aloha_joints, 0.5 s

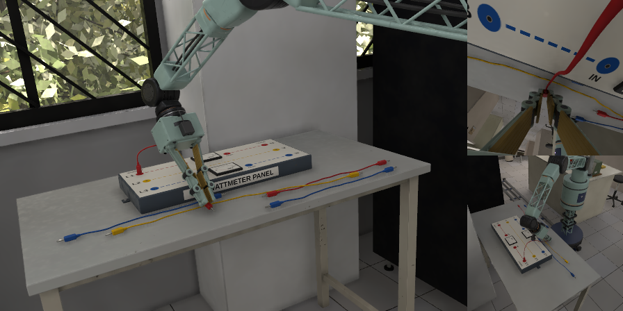R joints 62 71 58 12 86 9, 479 -705 40, -7 59 -80, -98 -21 -7, 11. Torso joints 221. Camera 895 408 521, -40 -87 -30, -89 44 -9
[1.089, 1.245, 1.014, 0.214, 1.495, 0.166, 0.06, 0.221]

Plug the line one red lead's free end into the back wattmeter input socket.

[1.109, 1.113, 1.118, 0.178, 1.323, 0.002, 0.00, 0.221]
